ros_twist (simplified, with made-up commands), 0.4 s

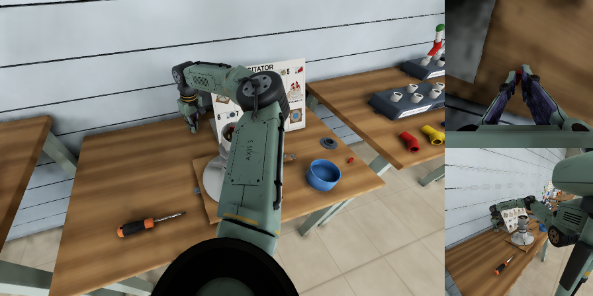R 847 148 46, 0 0 -100, -69 72 0, 10. Base. Head 2 49. Camera 234 2 607, 66 2 -75, 3 -100 0

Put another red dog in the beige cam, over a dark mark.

twist: {linear: {x: -0.048, y: -0.030, z: 0.210}, angular: {x: 0.01, y: 0.02, z: 0.90}}
gripper: {position: 0.008}
cmd_vel: {linear: {x: 0.000, y: 0.000}, angular: {z: 0.000}}
head: {pan: 0.00, tilt: 0.00}
